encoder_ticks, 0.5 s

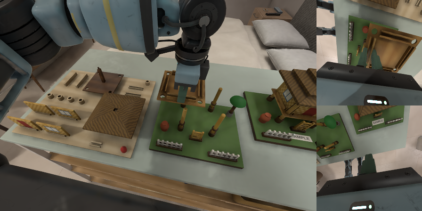R joints 14 130 27 111 128 -83 34, 421 -351 279, 0 -1 -100, -1 -100 1, 0. L joints 130 13 -89 93 -79 93 -10, 474 3 172, 0 1 -100, 100 0 0, 14. Torso joints 384. Base. Head 11 51. Camera 197 15 460, 61 13 -78, 20 -98 0
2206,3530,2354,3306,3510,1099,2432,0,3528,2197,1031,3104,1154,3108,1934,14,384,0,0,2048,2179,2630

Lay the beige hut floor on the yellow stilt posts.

2206,3530,2354,3306,3510,1099,2432,0,3517,2072,1029,3020,1142,3094,1972,0,384,0,0,2048,2179,2630
